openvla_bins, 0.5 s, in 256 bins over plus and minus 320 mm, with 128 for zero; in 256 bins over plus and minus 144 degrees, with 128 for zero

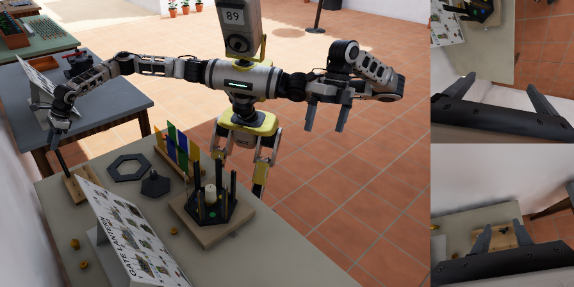R -639 0 1105, -40 88 27, -62 -48 62, 46. L 314 -46 815, -14 95 29, 91 0 42, 110. Base. Camera 873, -1 -79 -62

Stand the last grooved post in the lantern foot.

129 145 141 128 128 128 107 128 128 128 128 128 128 255 128 128 128
